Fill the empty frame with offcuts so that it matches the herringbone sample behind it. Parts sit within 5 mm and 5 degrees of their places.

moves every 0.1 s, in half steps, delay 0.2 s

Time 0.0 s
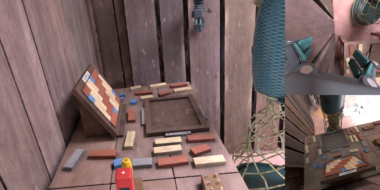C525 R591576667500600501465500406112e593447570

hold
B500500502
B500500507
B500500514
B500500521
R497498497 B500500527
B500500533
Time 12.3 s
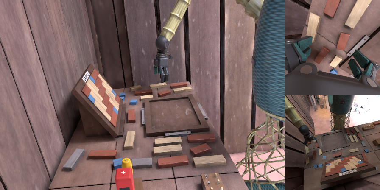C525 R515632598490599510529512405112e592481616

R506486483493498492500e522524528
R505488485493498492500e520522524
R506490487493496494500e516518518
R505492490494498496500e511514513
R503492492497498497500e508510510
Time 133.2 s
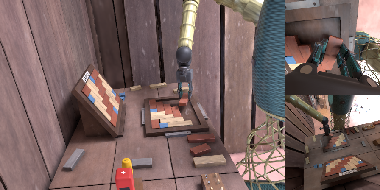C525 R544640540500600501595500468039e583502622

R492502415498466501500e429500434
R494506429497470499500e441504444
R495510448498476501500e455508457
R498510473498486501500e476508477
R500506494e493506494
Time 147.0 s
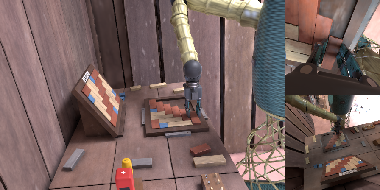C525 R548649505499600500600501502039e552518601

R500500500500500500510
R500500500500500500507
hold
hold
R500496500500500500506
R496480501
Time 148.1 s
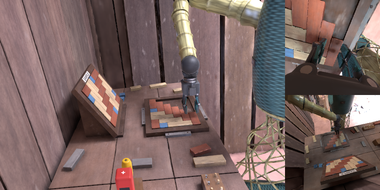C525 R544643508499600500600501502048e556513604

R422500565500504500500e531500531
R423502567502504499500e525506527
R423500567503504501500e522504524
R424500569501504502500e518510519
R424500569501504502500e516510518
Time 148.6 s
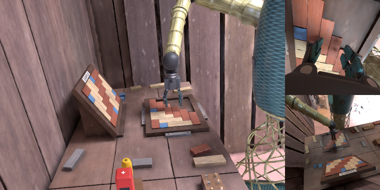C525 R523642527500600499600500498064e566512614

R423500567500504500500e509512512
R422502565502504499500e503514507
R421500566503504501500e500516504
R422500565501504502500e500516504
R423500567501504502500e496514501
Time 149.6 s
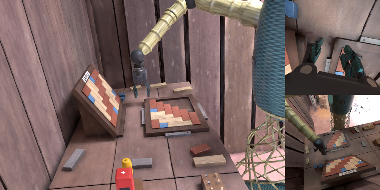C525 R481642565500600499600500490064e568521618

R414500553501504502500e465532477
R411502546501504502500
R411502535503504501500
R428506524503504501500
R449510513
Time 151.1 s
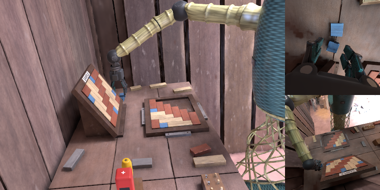C525 R446645585500600500599500485064e552535606

R501526497
R501512497
hold
hold
R500498500500500500460
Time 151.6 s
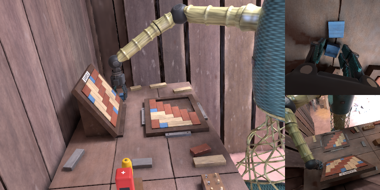C525 R446653585500600500598500482052e551539605

R500498500500500500460
R500498500500500500460
R501500497500500500461
R501500497e504506505
hold
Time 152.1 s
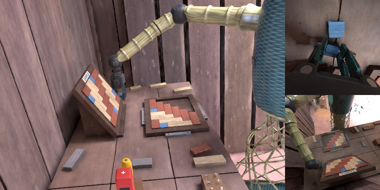C525 R446653585500600500598500482039e551539605

hold
hold
hold
hold
R500486500
R502470499500502500500
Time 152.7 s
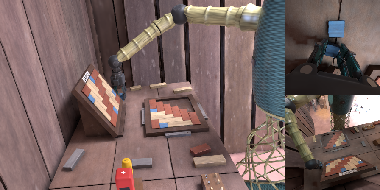C525 R446653585500600500598500482039e551539606

R514446492500506500500
R533434480500510500500
R559452464500520500500e537446528
R583480450499530498500e540452530
R596498445499534498500e539456528
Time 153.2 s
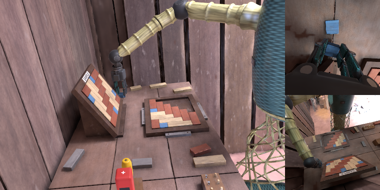C525 R450643583500600500598500478039e555531608

R596498443499536498500e534458521
R597498440499536498500e530462516
R597498440499536498500e529460512
R598500444499536498500e525464509
R596500445499536496500e522466506
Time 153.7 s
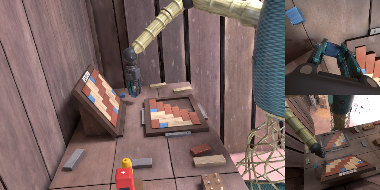C525 R474640568499600500586501449039e565518615

R596500443499536496500e519468503
R595498441499536498500e514468499
R595498441499536498500e511470496
R596498443499536498500e509472494
R596500443501536497500e503476492
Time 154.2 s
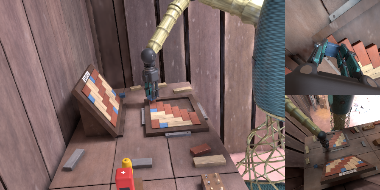C525 R501640553499600500564500423039e571508616

R596500443501536497500e498482490
R596500443499536498500e498480490
R596498445499536498500e496486489
R595500446499534498500e492494490
R589500448499534498500e487502488
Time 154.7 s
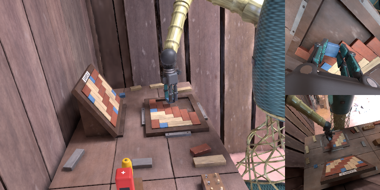C525 R527640537499600500533500406039e572501614

R573506456499532498500e483510490
R554510468500526500500e483518494
R528510483500514500500
R509508494
R502504499499500498500
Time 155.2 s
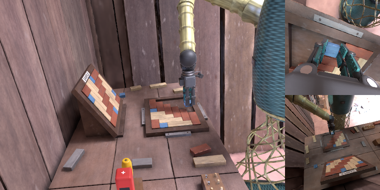C525 R548641525500600500504500400039e568502611

hold
hold
hold
R499506498501502502500
R499512498
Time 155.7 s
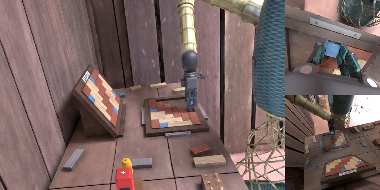C525 R549643524500600500502500400039e567504611

R499512498
R500508500
R500504500
hold
hold
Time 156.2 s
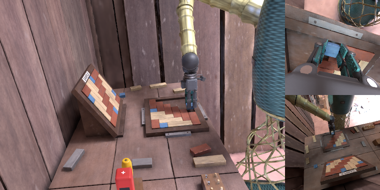C525 R549645524500600500501500400039e566505610

R501502497
R501504497501500502500
R500508500
R500510500
R500514500
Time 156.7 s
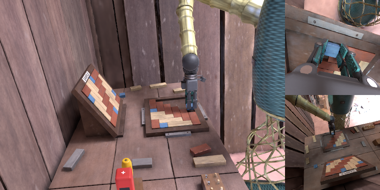C525 R549646524499600500501500400039e565506610

R500516500
R500514500
R499512498
hold
R500502500500500500510
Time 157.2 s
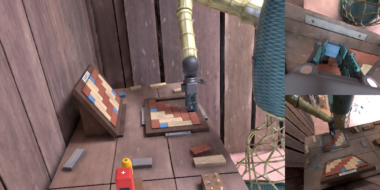C525 R549650524499600500501500400039e563509610

R500500500500500500507
hold
hold
R500498500497500499500
R501494502483500500500
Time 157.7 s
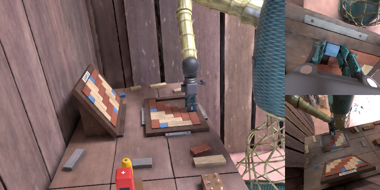C525 R549650524499600500501500400046e563510609

R500492500472500500500
R502494488478500500500e537516539
R501498476e500514504
R500500472
R500500478
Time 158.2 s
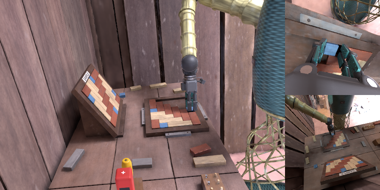C525 R549649522499599486501486401046e571512617

hold
R501500497
hold
hold
R501492502
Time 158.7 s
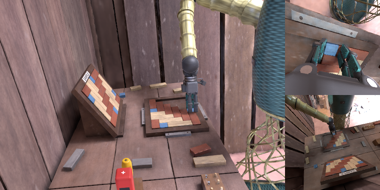C525 R549649519499599486501486401046e568513615

R498484507500500500506
R494472511
R486466518500498500510
R467474541e540474521
R447488566503498501506e543486526
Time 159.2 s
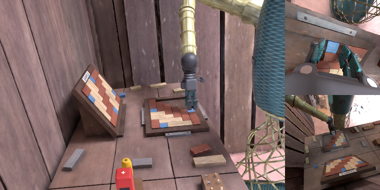C525 R548645521499599486502486401055e571510616

R438498578504496500500e538492526
R437500581504494500500e535498523
R436500579504494500500e530502522
R439500580504496500500e528504521
R437502581504496500500e522508517
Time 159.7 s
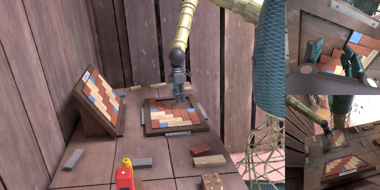C525 R533642540499599488506488401064e582506623

R438502582504496500500e519512516
R437500581504496500500e514512514
R436500579504496500500e508512510
R436500579505494502500e502512506
R436500579505494502500e503516507
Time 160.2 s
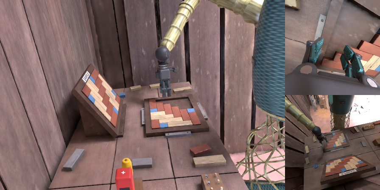C525 R516642563500600491510491401064e588509628

R435500581504496500500e498518505
R437500581504496500500e495518504
R437500581505496502500
R437500581505496502500
R437500581504496500500
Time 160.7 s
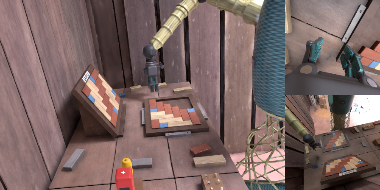C525 R499642586500600494515494401064e588514630

R437500581504496500500e481526497
R436500579504494500500e479530495
R437500581505494502500e475526491
R438500578505496502500e471526488
R442502572504496500500
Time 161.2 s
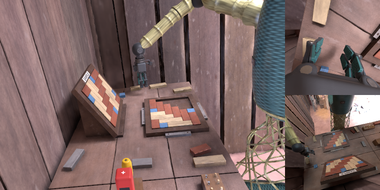C525 R482642609501600497519497402064e583520629

R452504558504496500500
R465508542
R483508522503498503500
R495504504
hold
